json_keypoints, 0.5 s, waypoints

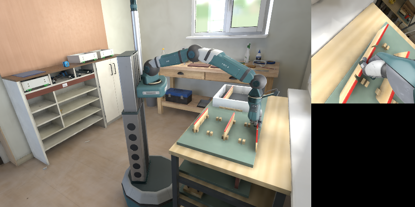R 655 -317 64, 31 52 -80, -41 -69 -60, 0, tips 40 81 91, 21 66 125, 5 40 64. Base. Camera 240 -1249 588, -12 91 -40, 99 11 -6
{"arm": {"points": [618.0, -379.3, 160.3, 659.3, -310.6, 70.5, 651.2, -324.4, 58.4], "thumb": [40.4, 80.5, 90.6], "index": [21.3, 66.0, 125.3], "middle": [5.1, 40.0, 64.0]}, "base": [0.0, 0.0, 0.000]}

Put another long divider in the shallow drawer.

{"arm": {"points": [618.2, -379.5, 211.5, 659.8, -310.9, 121.7, 651.6, -324.6, 109.7], "thumb": [32.7, 89.1, 77.6], "index": [24.0, 59.3, 124.1], "middle": [5.1, 39.4, 64.6]}, "base": [0.1, 0.0, 0.000]}
